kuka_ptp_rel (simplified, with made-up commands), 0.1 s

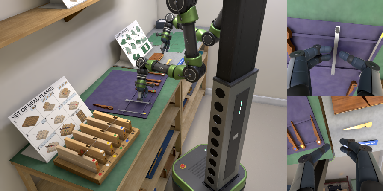R joints -11 17 91 43 -107 88, 553 -54 173, 11 5 -99, 41 -91 0, 24, tips 0 -21 145, 12 20 146, -12 20 146. L joints 17 -18 108 -37 -100 -77, 300 353 43, 2 -3 -100, -56 83 -3, 15, tips 0 17 129, 12 -16 130, -12 -16 131. Torso joints 830. Base. Camera -823 1103 972, 69 -47 -55, -60 -80 -8

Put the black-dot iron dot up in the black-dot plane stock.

R: GRIP(24.0)
L: PTP_REL {A1 -0.03, A2 0.18, A3 -1.65, A4 0.14, A5 1.16, A6 0.91}
L: GRIP(15.6)
